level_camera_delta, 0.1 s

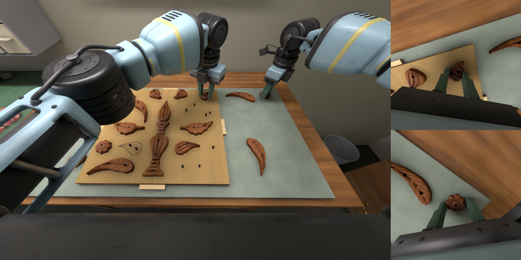R 297 358 442, 0 100 0, 67 0 74, 48. L 40 341 414, 0 100 0, 87 0 -50, 30. Base. Head 0 55. Camera 386, 0 82 57, 100 0 0

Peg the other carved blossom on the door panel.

R500501501500500500460 L500521500500500500470 B500500500
